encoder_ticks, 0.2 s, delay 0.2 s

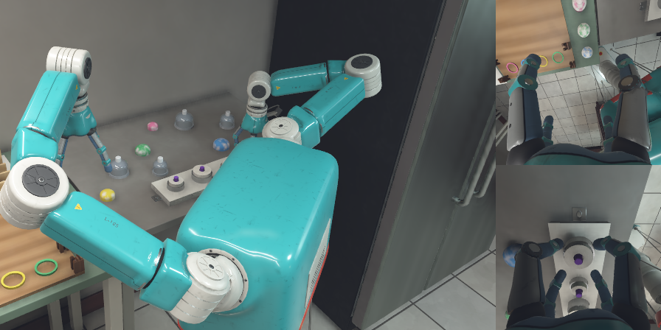R joints 85 139 -96 140 -81 73 93, 193 -497 57, 0 0 -100, -21 98 0, 62, tips 0 -38 124, 37 0 123, 0 38 123, -37 0 123. L joints 117 42 -67 85 -62 107 -15, 412 76 301, 0 0 -100, 0 -100 0, 126, tips 0 73 123, 73 0 123, 0 -73 123, -73 0 123. Torso joints 359. Base. Camera -204 941 1023, 22 -79 -57, -94 -33 10
3009,3632,952,3641,1130,2874,3105,62,0,-38,124,37,0,123,0,38,123,-37,0,123,3384,2525,1291,3018,1345,3263,1882,126,0,73,123,73,0,123,0,-73,123,-73,0,123,359,0,0,2048

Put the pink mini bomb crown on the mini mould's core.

3019,3566,1015,3578,1178,2920,3118,62,0,-37,123,37,0,123,0,39,123,-38,0,123,3384,2525,1291,3017,1345,3264,1881,126,0,73,123,73,0,123,0,-73,123,-73,0,123,359,0,0,2048
